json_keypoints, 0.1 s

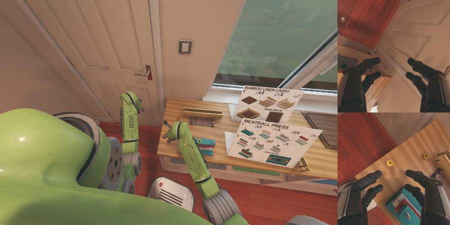R 414 132 918, 31 27 -91, 91 -38 19, 52, tips 18 -34 146, 18 34 147, -18 33 146, -18 -34 147. L 514 433 970, 49 27 -83, 53 66 53, 58, tips 18 37 146, 18 -37 146, -18 -38 147, -18 37 146. Base. Camera 100 29 1609, 55 21 -81, 37 -93 0
{"right": {"points": [377.3, 99.5, 1027.6, 381.8, 146.0, 911.4, 446.7, 118.9, 925.2], "thumb": [18.5, -33.8, 146.5], "index": [18.4, 33.8, 146.6], "middle": [-18.4, 33.4, 146.1], "ring": [-18.4, -33.8, 146.5]}, "left": {"points": [455.4, 399.8, 1069.3, 535.0, 458.5, 990.8, 493.6, 406.8, 949.2], "thumb": [18.5, 37.5, 146.0], "index": [18.4, -36.7, 146.1], "middle": [-18.4, -37.8, 146.9], "ring": [-18.4, 37.3, 146.2]}, "base": [0.0, 0.0, 0.000]}

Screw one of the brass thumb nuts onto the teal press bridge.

{"right": {"points": [375.5, 105.8, 1005.5, 377.2, 151.4, 888.9, 444.5, 132.0, 904.4], "thumb": [18.5, -34.4, 146.3], "index": [18.4, 33.8, 146.2], "middle": [-18.4, 33.7, 146.1], "ring": [-18.4, -33.8, 146.1]}, "left": {"points": [455.6, 408.0, 1068.3, 535.9, 467.3, 991.1, 495.5, 415.4, 948.8], "thumb": [18.5, 38.0, 146.0], "index": [18.4, -36.5, 146.0], "middle": [-18.4, -37.7, 147.0], "ring": [-18.4, 38.0, 146.1]}, "base": [0.1, -0.1, 0.000]}
